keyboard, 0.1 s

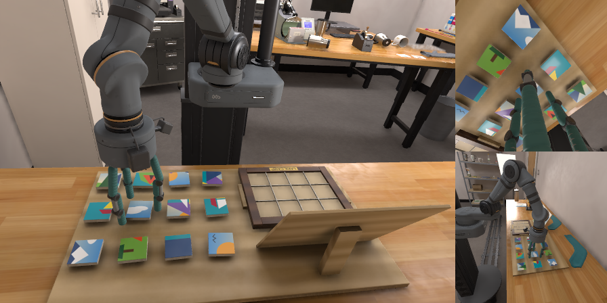R -158 445 426, 0 100 0, -100 0 -7, 72. Base. Camera 483, 5 56 83, 100 -8 0

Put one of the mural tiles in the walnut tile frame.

> x24
